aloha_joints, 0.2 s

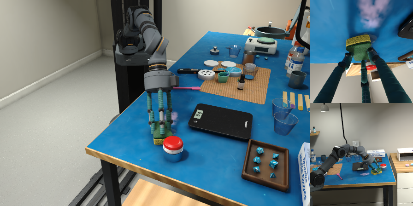R joints 6 -20 50 61 -24 40 -17, 848 97 33, 59 1 -81, -40 87 -29, 48. Torso joints 607. Base. Camera 1493 23 543, -85 7 -53, 8 100 0
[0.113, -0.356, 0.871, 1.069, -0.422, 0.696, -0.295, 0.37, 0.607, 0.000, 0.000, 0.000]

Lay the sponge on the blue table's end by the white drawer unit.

[0.140, -0.385, 0.828, 1.166, -0.430, 0.641, -0.254, 0.36, 0.607, 0.000, 0.000, 0.000]
